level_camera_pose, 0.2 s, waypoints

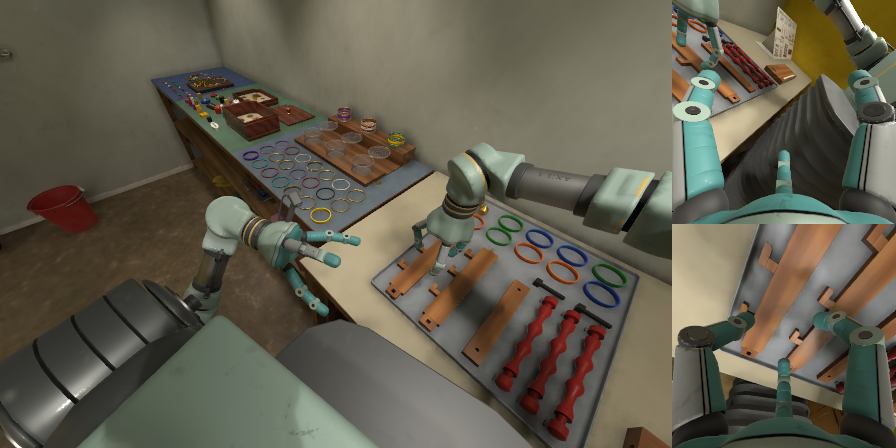R 238 472 352, 0 100 0, 66 0 -75, 74, tips 0 -45 147, 39 22 147, -39 22 147. L 1 359 236, 90 10 -43, -9 -91 -40, 142, tips 0 82 147, 71 -41 147, -71 -41 147. Base. Head 34 46. Camera 556, 0 72 70, 100 0 0
R560618338500600500566500425074t500500500i500500500m500500500 L500590309590510457491409460142t500500500i500500500m500500500 B500500500 E500500

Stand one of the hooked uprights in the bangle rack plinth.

R564626345500600500566500425073
